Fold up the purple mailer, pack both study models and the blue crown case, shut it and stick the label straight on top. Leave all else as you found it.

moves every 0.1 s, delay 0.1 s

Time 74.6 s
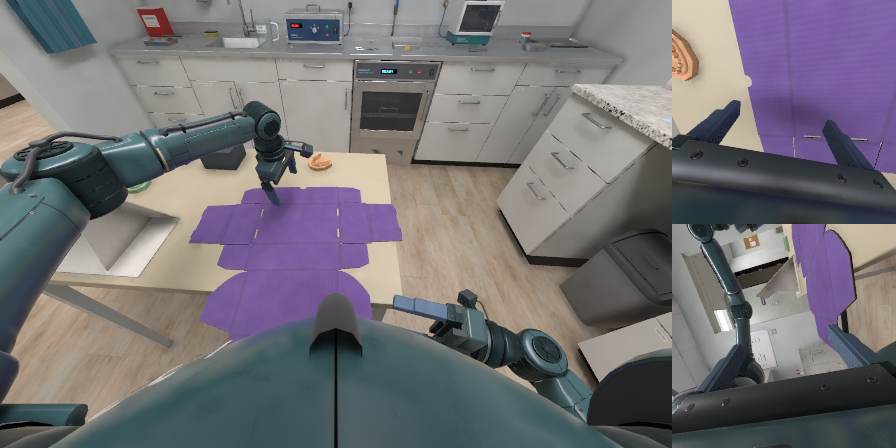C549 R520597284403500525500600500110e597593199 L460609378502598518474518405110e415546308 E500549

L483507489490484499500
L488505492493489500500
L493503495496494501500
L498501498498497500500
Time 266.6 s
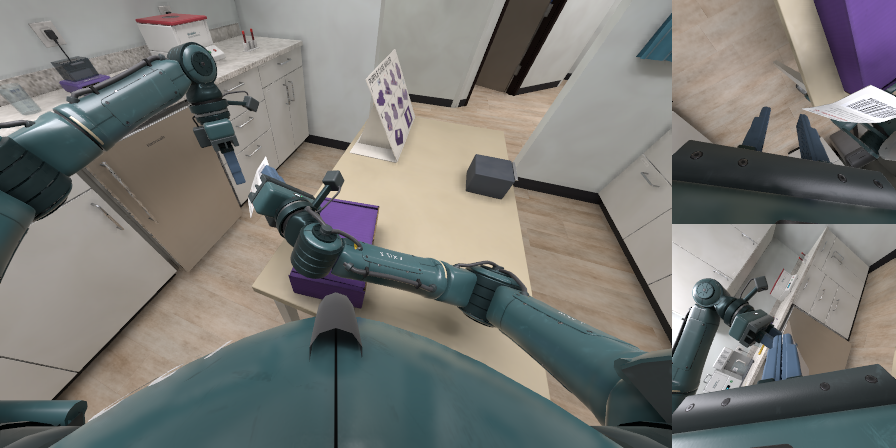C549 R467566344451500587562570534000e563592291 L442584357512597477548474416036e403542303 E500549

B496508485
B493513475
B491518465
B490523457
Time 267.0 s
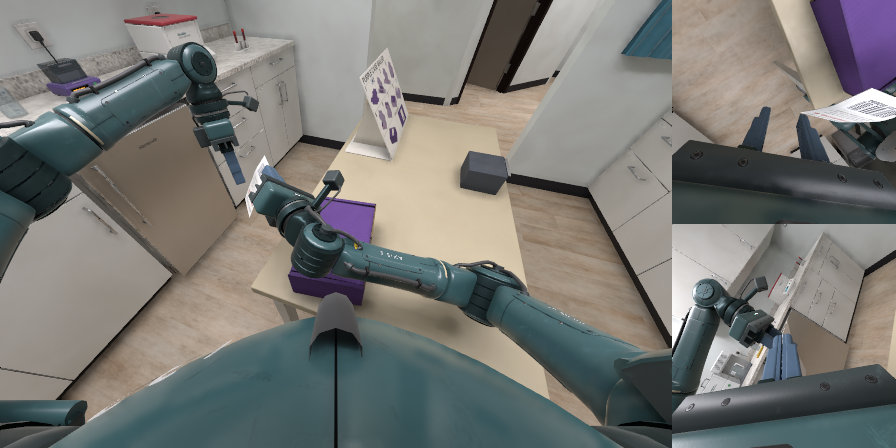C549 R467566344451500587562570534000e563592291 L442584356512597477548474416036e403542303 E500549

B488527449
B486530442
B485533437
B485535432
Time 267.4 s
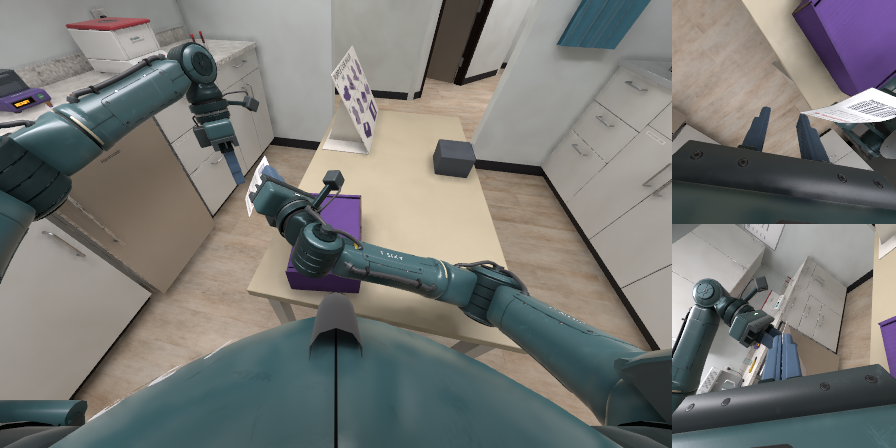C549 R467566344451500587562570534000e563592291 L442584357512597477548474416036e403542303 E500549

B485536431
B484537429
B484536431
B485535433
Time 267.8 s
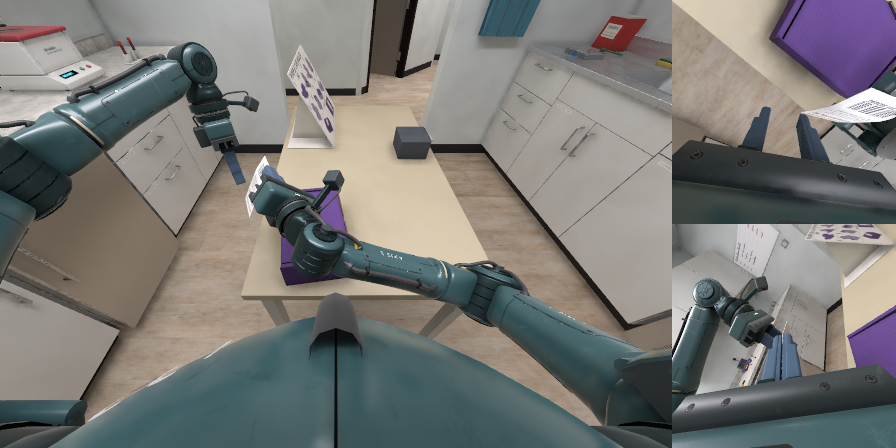C549 R467566344451500587562570534000e563592291 L442584357512597477548474416036e403542303 E500549

B486534436
B487530442
B488527448
B489523455
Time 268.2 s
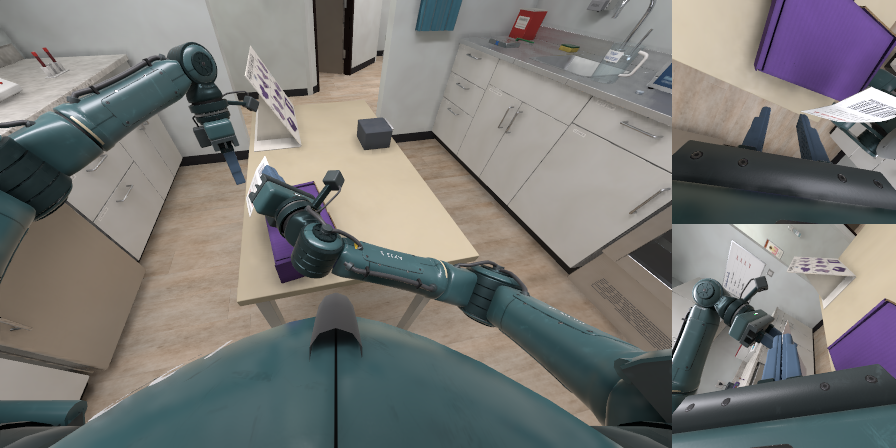C549 R467566344451500587562570534000e563592291 L442584357512597477548474416036e403542303 E500549

B491518465
B494512475
B496507484
hold
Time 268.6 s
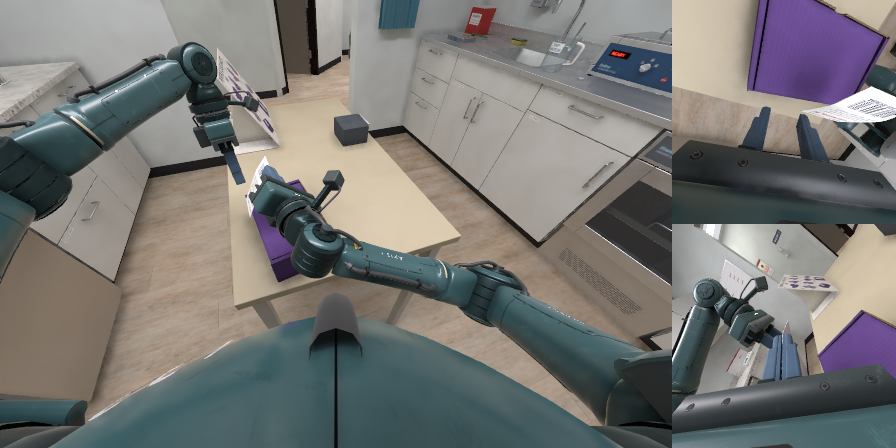C549 R467566344451500587562570534000e563592291 L442583357512597477548474416036e403542303 E500549

hold
hold
hold
hold
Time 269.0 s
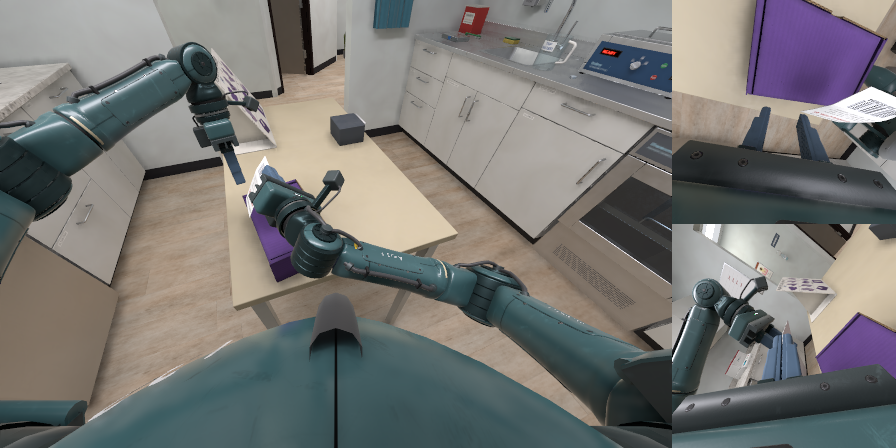C549 R467566344451500587562570534000e563592291 L442584357512597477548474416036e403542303 E500549

R502513500
R504526501500501500500
R505530501e507511488
R504527501500501500500e507508490
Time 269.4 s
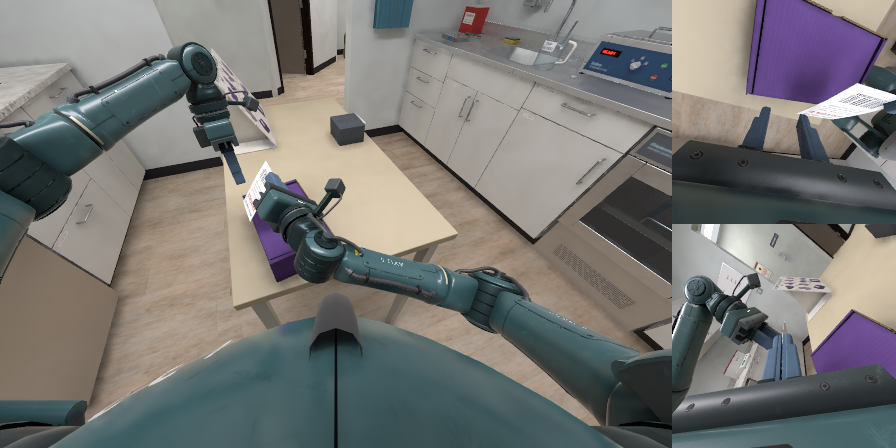C549 R467571344452500588562570534000e564594288 L442584357512597477548474416036e403542303 E500549

R505521502e507506492
R506513502e507503495 L502501499
R507510503e508501496 L510509491501501501500
R508509504e508501496 L518518483503501501500
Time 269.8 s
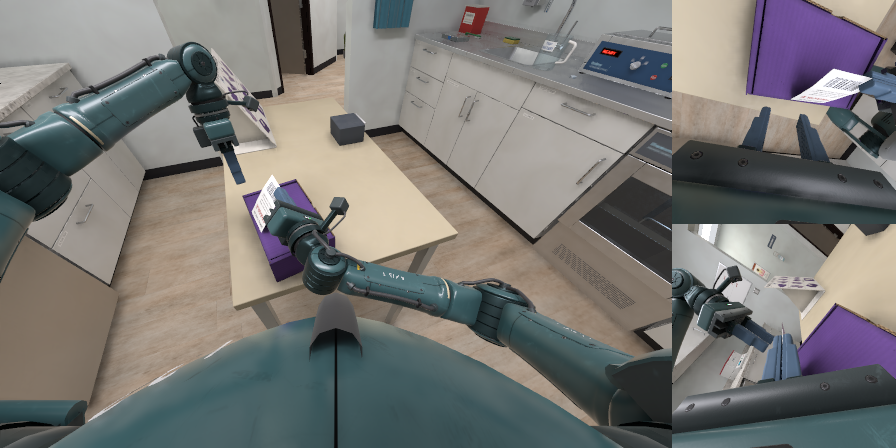C549 R470580345453500588563570533000e567597285 L443584356512597477548474416036e403542303 E500549

R507509504e507501497 L521522479504501502500
R506509504 L521522479503501502500
R504505502 L521522481503501501500
L518522483503501501500
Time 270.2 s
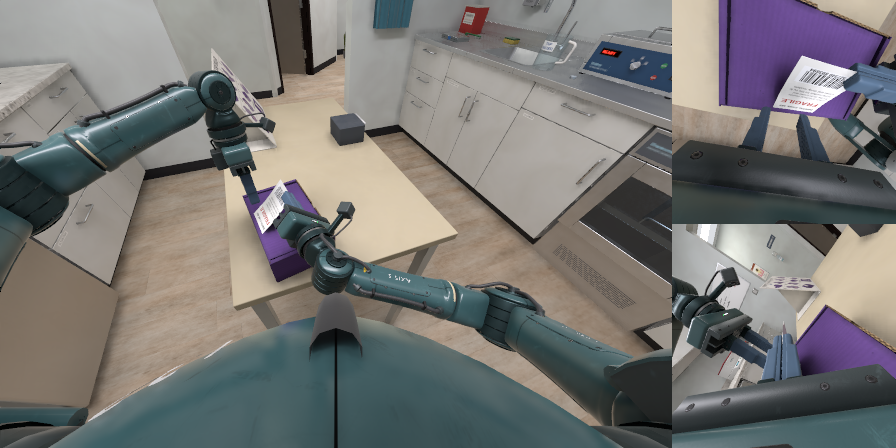C549 R473584347453500588563570533000e570598284 L451592348509598482547480414036e400547300 E500549

R500500500 L510522489
L504521496
L501516500
L499512500
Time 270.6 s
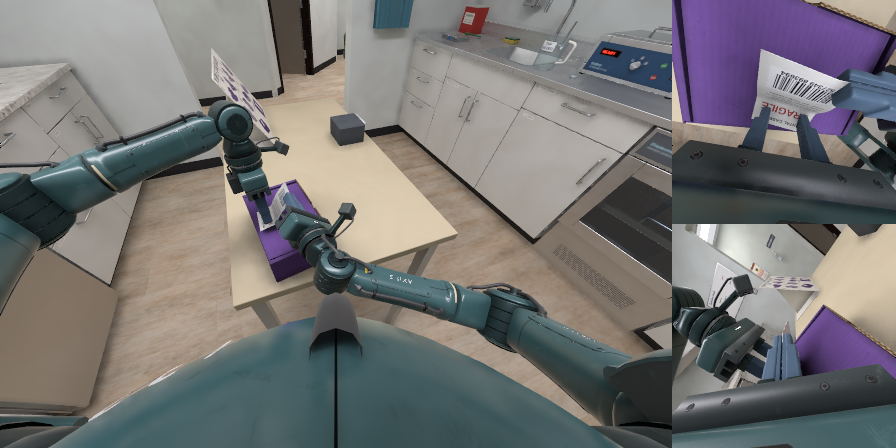C549 R473585347452501588563571533000e571598283 L457602343508599485546483413035e399552299 E500549

L498510500
hold
hold
L498500500501500502500
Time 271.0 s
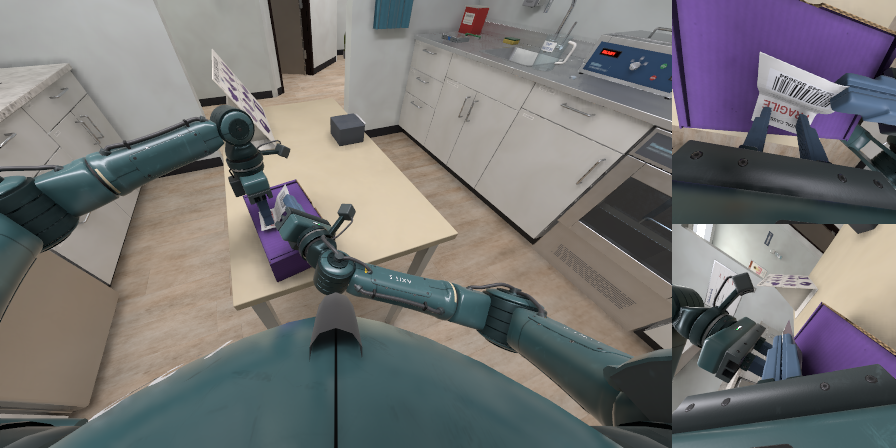C549 R473586347452502588563570533000e571598284 L457603344509599486546483413034e399553299 E500549

L498493500504500503500
L498492500508499505500
L500494500511500506500
L501497500508500505500
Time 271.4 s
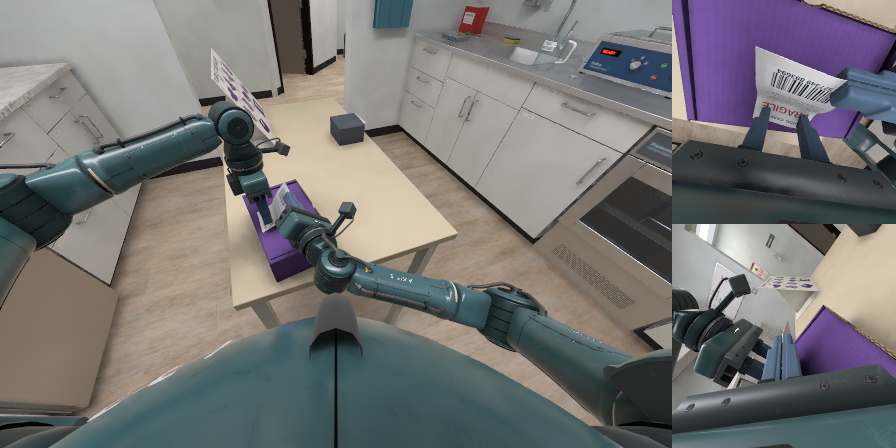C549 R473585347453501588563570533000e571597283 L456601343504600493547492412036e398551298 E500549

L500499500
hold
hold
hold
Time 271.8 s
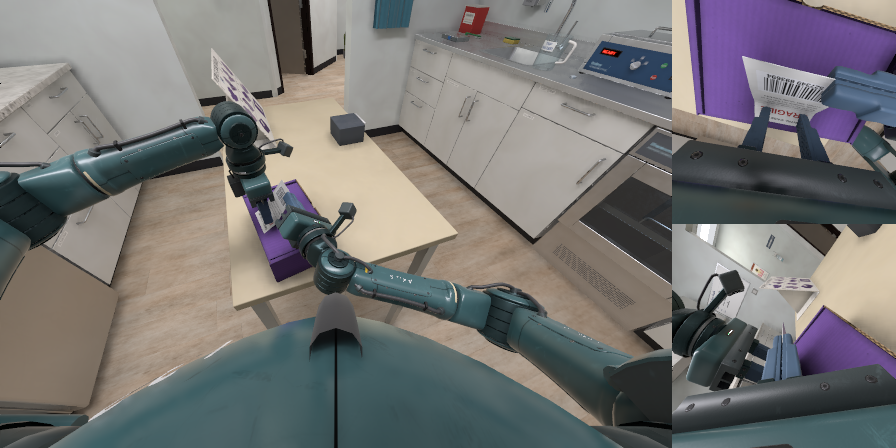C549 R473585347453500588563570533000e571598283 L457600343500600500547500412036e397550298 E500549

hold
L500500499
hold
hold
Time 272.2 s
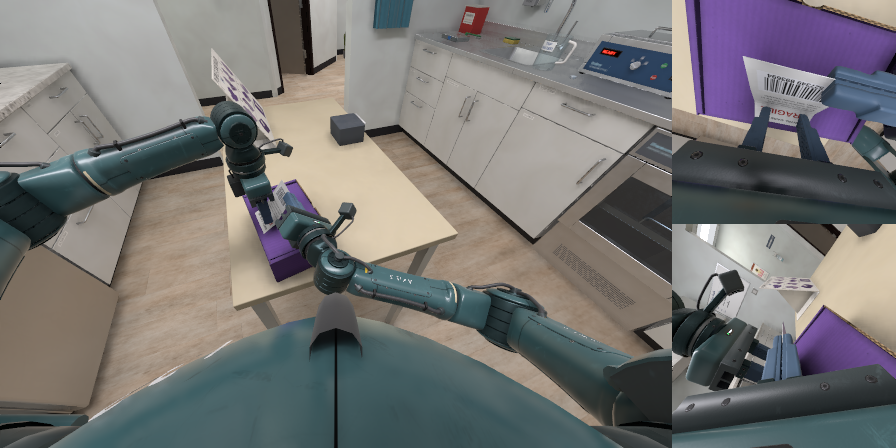C549 R473585347453500588563570533000e571598283 L457600343500600500547500412036e397550298 E500549

hold
R503500502 L500502500
R505500503500500500518 L500503501
R504500503 L501503501
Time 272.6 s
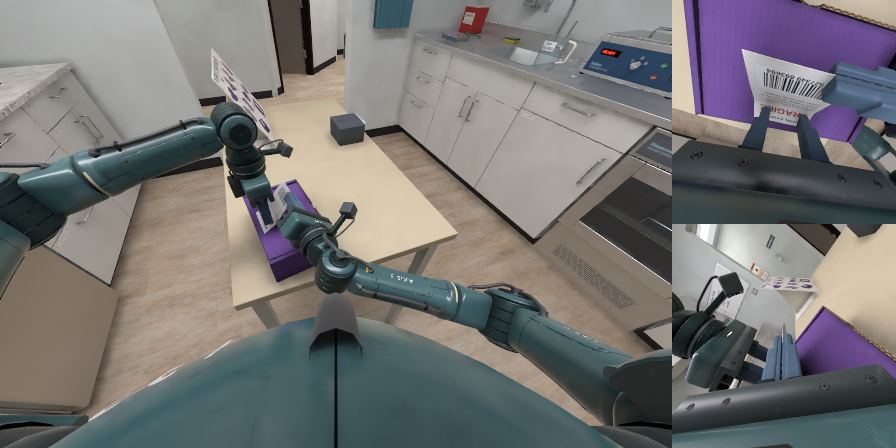C549 R474585348453500588563570533000e571598283 L457600343500600500547500412036e397550298 E500549

L501501500
hold
hold
hold
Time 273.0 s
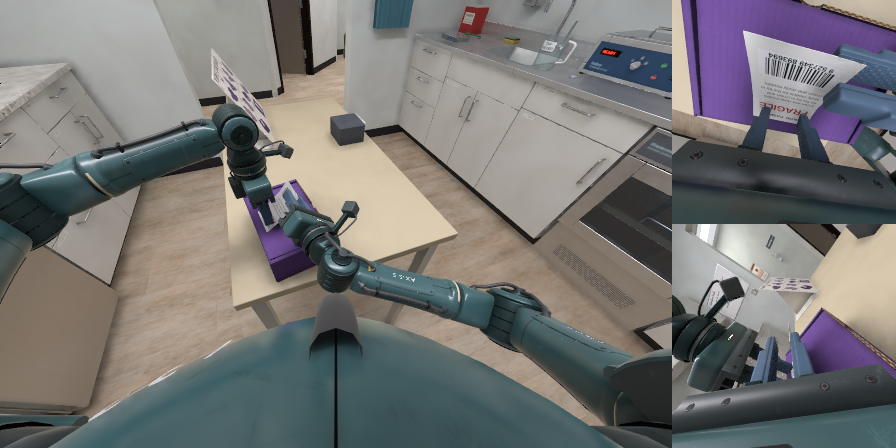C549 R475585348453500588563571533018e572597283 L457601343500600500547500412036e397551298 E500549

L500504500
L500509500
L499510500
L499509500
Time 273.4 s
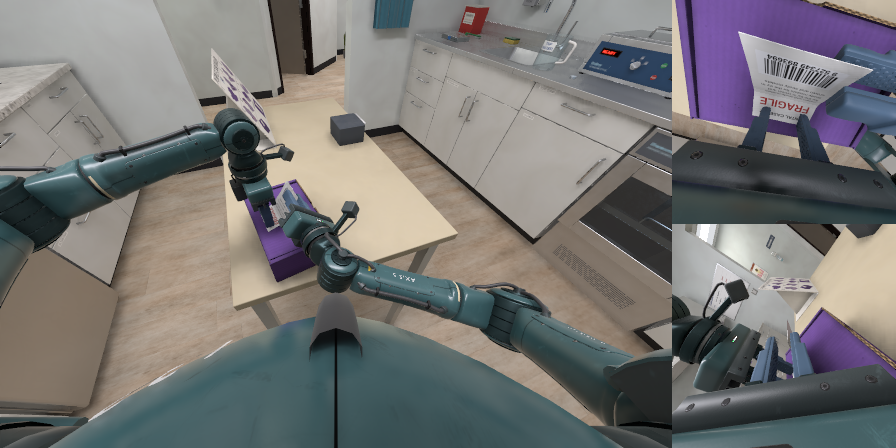C549 R474585348453500588563570533018e572597283 L457603343500600500547500412036e398552298 E500549

L499507500
hold
hold
R508500490500500500503
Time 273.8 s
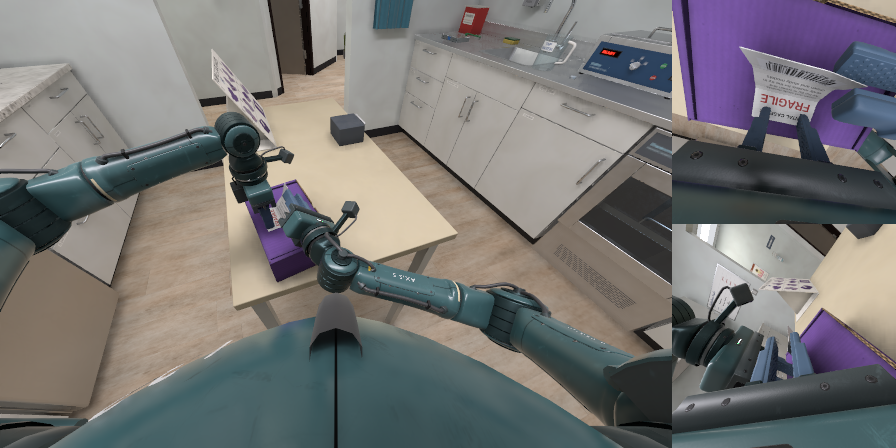C549 R474585348453500588563570533018e572597284 L457604343500600500547500412036e397552298 E500549

R516498480500500500505
R519496477e520501490
R520494477500500500508e522499491
R526487477e526497489
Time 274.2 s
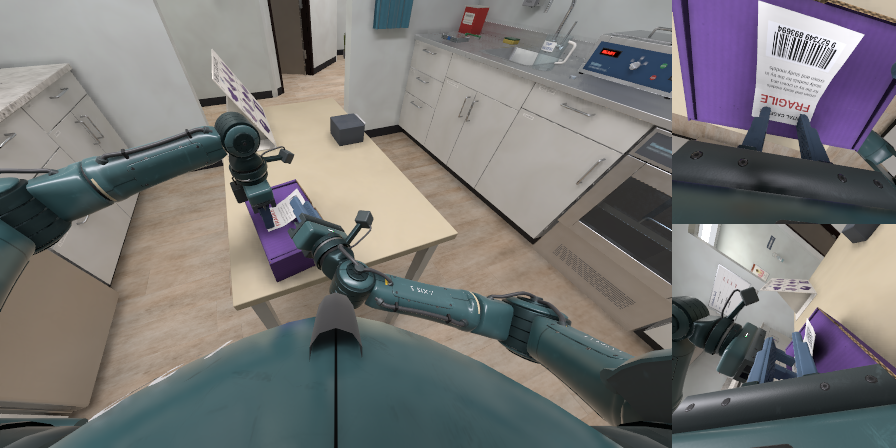C549 R481583340453500588563570533027e578598280 L457604343500600500547500412036e397552298 E500549

R531480477500500501509e530493489
R534477477e531490490
R532477480500501500500e529489491 L500502500e499497500
R519486488 L500492501
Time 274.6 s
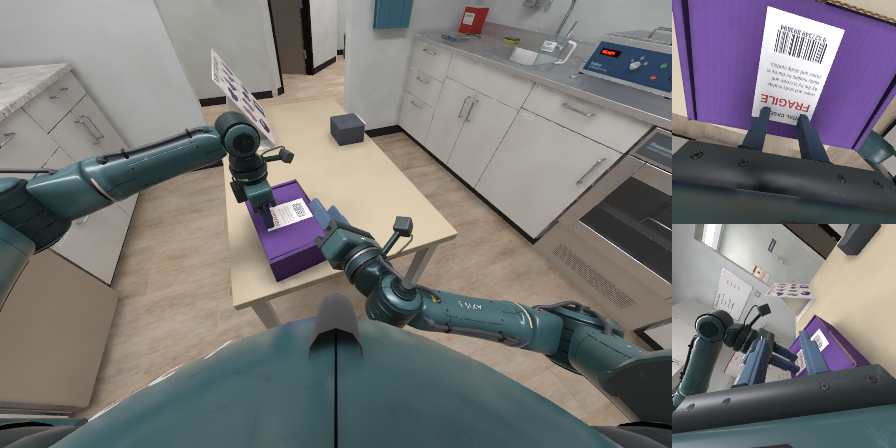C549 R495575329453500588562571533040e591595275 L457604343500600500547500412036e397552298 E500549

R506495497 L501484503
L511493508
L521510512
L516515509
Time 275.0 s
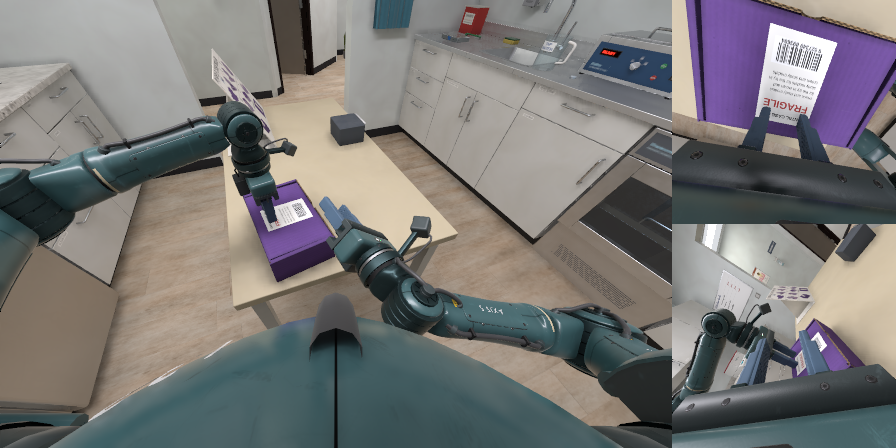C549 R498572327453500588563571533040e596593274 L460601346500600500547500412036e399550300 E500549

L505511503
L500505500
L500503500
L500493499
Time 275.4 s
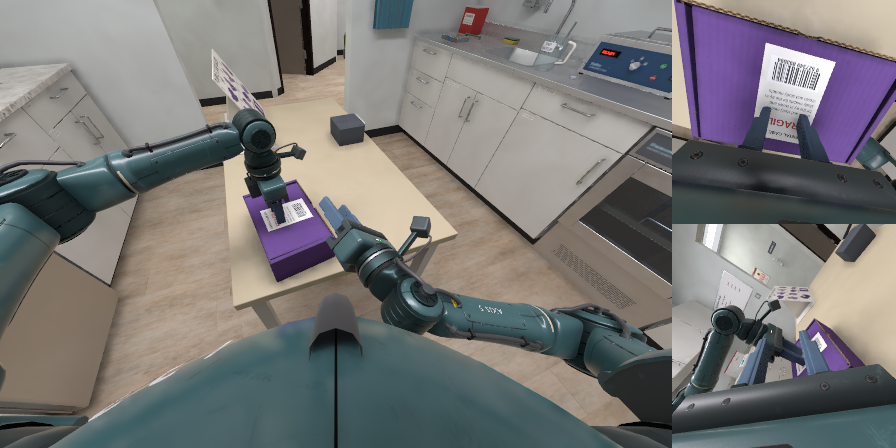C549 R498572327453500588563571533040e596593274 L463604348500600500547500412036e404552302 E500549

L502482500
L510484506
L519496510
L518509509
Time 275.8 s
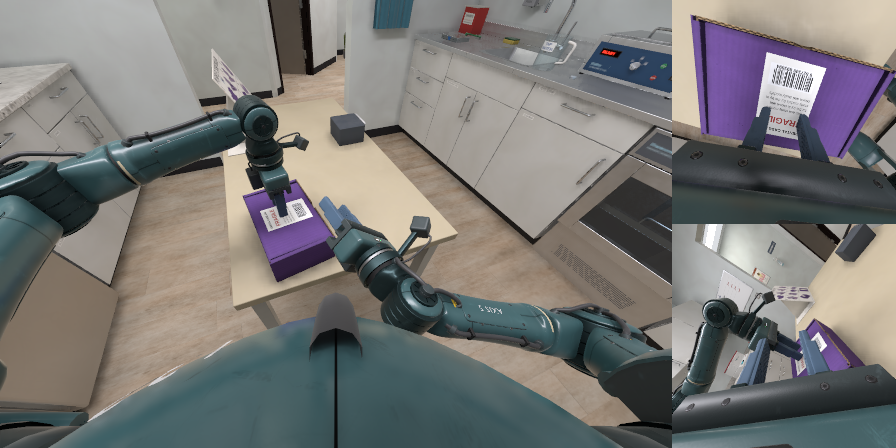C549 R498572327453500588563571533040e596593274 L466599349500600500547500412036e405550303 E500549

L511516506
L505515503
L502510501
L500506500
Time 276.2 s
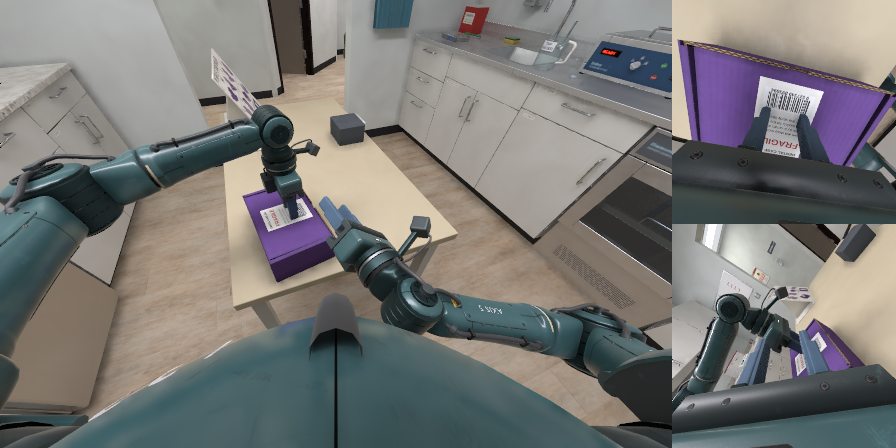C549 R498572327453500588563571533040e596594274 L470605351500600500547500412036e411552306 E500549

L500503500
L500493500
L502483501
L510484505e509488506
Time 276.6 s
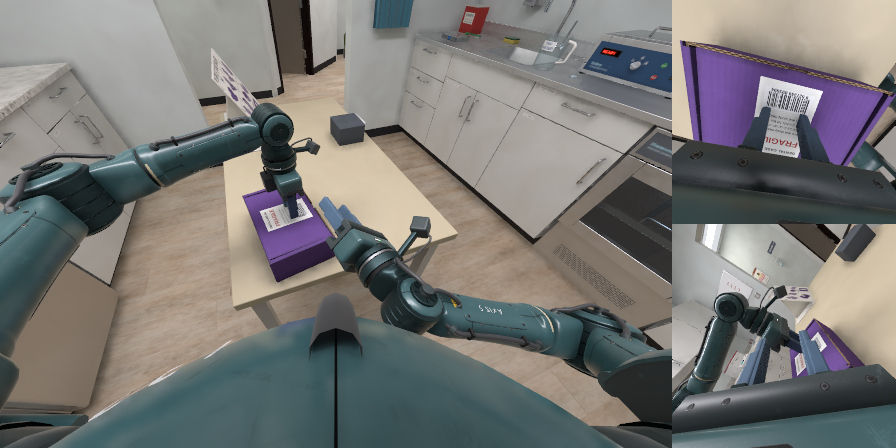C549 R498573327453500588563571533040e596593273 L470602351500600500547500412036e411552305 E500549

L519496509e519492509
R500500500 L517509509e518503506
L510515506
L504515503
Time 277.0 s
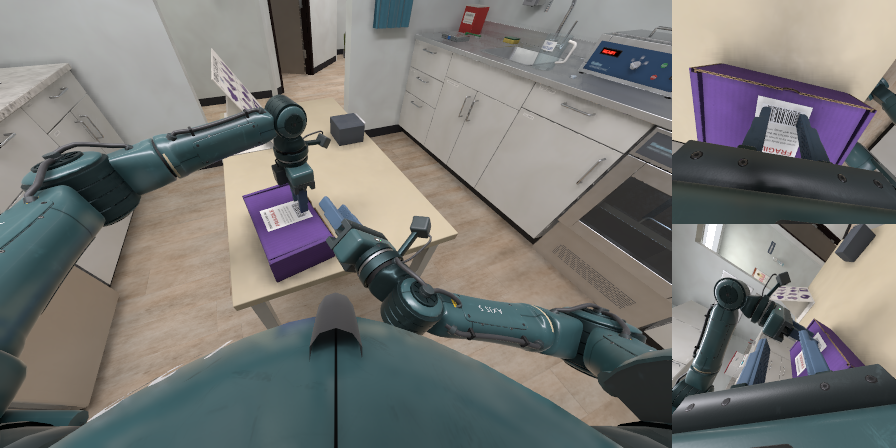C549 R498573327453500588562571533040e595594273 L476603354500600500547500412036e417550308 E500549

L501511500
L500506500
L499502500500500500503
L494486502
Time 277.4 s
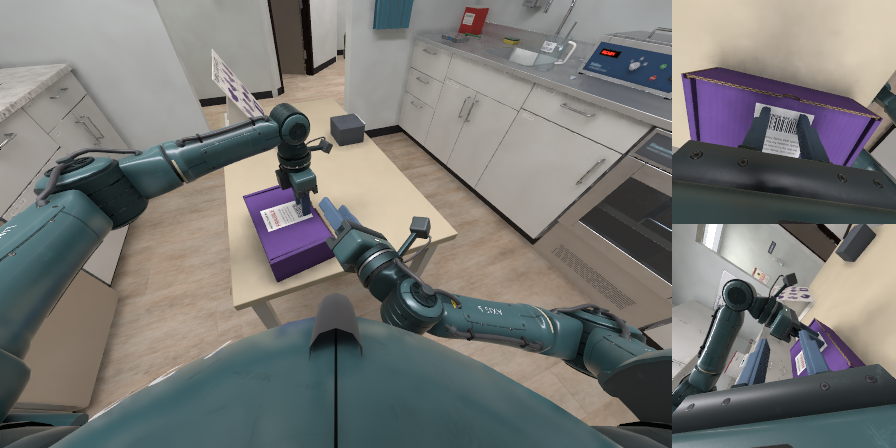C549 R498573327453500588562571533040e595594274 L477605355500600500547500412036e419552309 E500549

L486466505500500500506
L478455509
L471457511500500500505
L468460513
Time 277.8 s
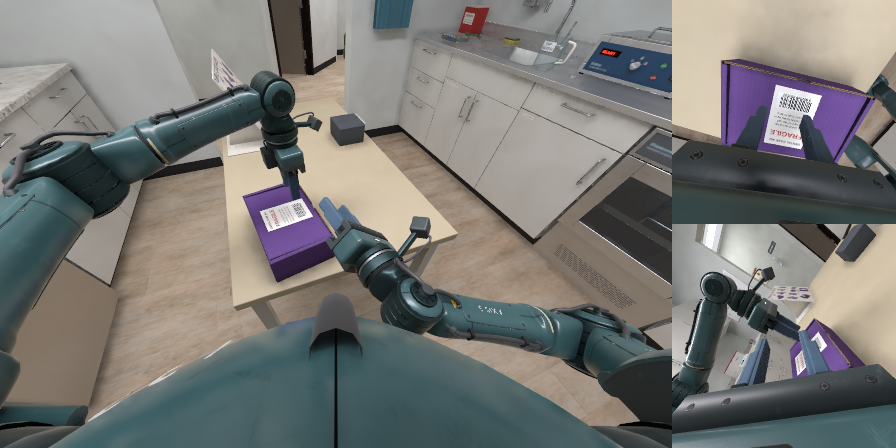C549 R498573327453500588562571533040e595594273 L470591358500600500547500412048e416546308 E500549

L470464512
L483478506e493485498
L494493502
hold
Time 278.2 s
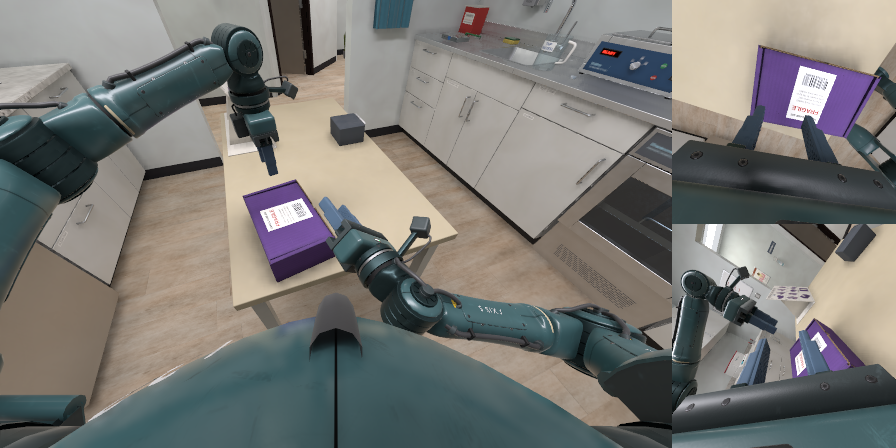C549 R498573327453500588563571533040e595593273 L460578362500600500547500412049e411538307 E500549

hold
hold
hold
hold
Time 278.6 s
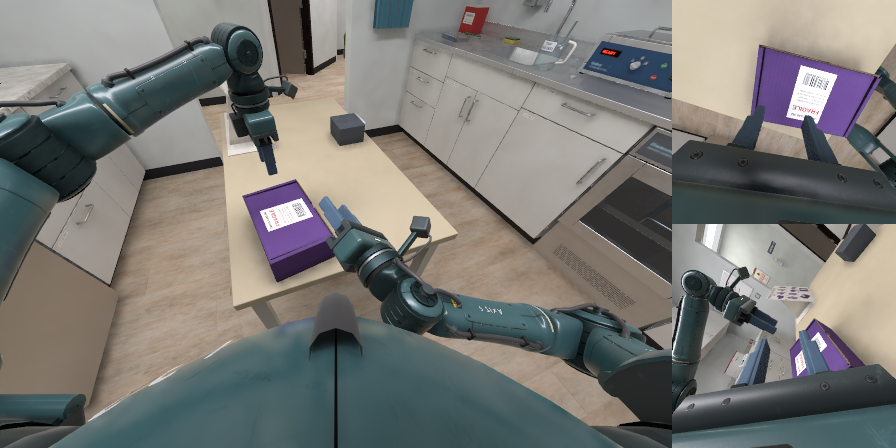C549 R498572327453500588563571533040e595594274 L460578362500600500547500412049e411538307 E500549

hold
hold
hold
hold
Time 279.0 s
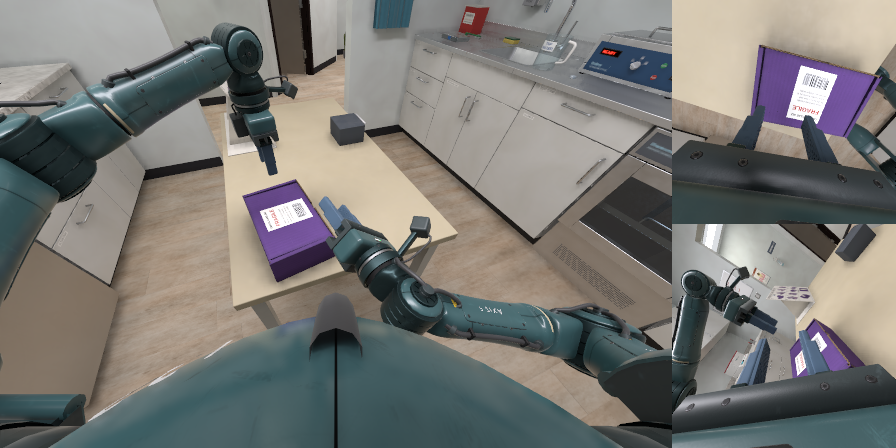C549 R498572327453500588563571533040e595594273 L460578362500600500547500412049e411538307 E500549

done
